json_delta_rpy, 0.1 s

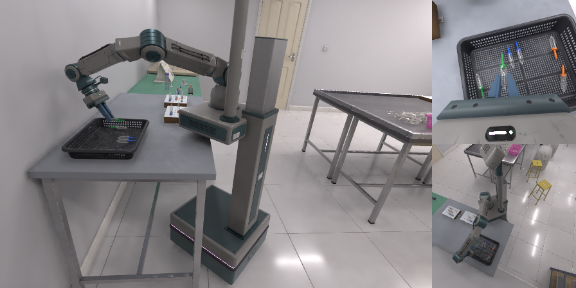R 368 448 91, -44 -29 -85, -55 83 0, 13. Base. Camera -587 969 465, 52 -74 -43, -80 -60 8

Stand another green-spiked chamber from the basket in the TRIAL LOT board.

{"arm": {"position": {"x": 0.0, "y": 0.5, "z": 0.6}, "grip": 0.08}}
